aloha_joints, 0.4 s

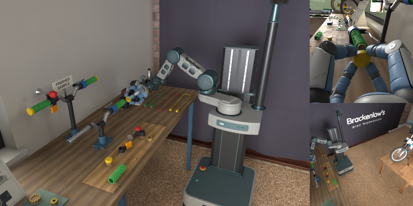R joints 108 -15 52 106 -83 -6 64, 322 -557 951, 98 -20 -7, -19 -73 -66, 30, tips 0 -24 157, 25 0 157, 0 25 157, -24 0 157. Torso joints 515. Base. Camera 1513 204 1570, -81 -40 -42, -44 90 -2
[1.880, -0.261, 0.900, 1.858, -1.448, -0.113, 1.119, 0.19, 0.000, -0.024, 0.157, 0.025, 0.000, 0.157, 0.000, 0.025, 0.157, -0.024, 0.000, 0.157, 0.515, 0.000, 0.000, 0.000]

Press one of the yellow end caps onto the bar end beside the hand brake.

[2.042, -0.508, 1.013, 1.665, -1.456, -0.203, 1.263, 0.10, 0.000, -0.017, 0.154, 0.014, 0.000, 0.152, 0.000, 0.014, 0.153, -0.012, 0.000, 0.152, 0.515, 0.000, 0.000, 0.000]
